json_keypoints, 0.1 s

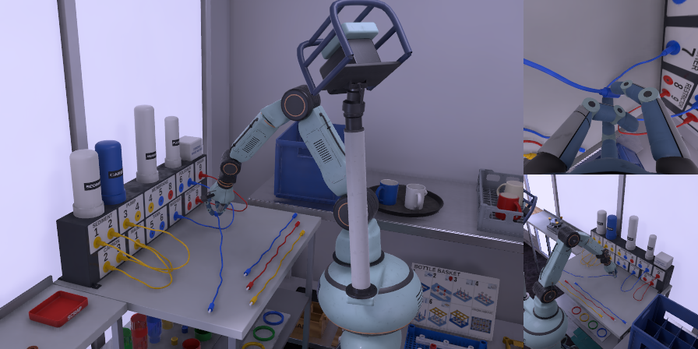R 519 -102 100, 35 -23 -91, 54 -75 39, 19, tips 0 28 102, 12 2 145, -12 1 145. Base. Camera -283 1545 889, 33 -88 -33, -93 -36 2
{"arm": {"points": [477.1, -75.1, 208.9, 508.2, -87.8, 92.0, 529.3, -117.1, 107.4], "thumb": [0.0, 28.4, 102.5], "index": [12.1, 1.6, 145.0], "middle": [-12.1, 1.2, 144.9]}, "base": [0.0, 0.0, 0.000]}

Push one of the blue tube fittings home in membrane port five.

{"arm": {"points": [494.7, -78.5, 226.7, 536.2, -79.9, 113.5, 551.9, -96.2, 122.0], "thumb": [0.0, 28.2, 101.9], "index": [-7.6, -1.3, 134.9], "middle": [7.0, -1.5, 134.9]}, "base": [0.2, 0.0, 0.000]}
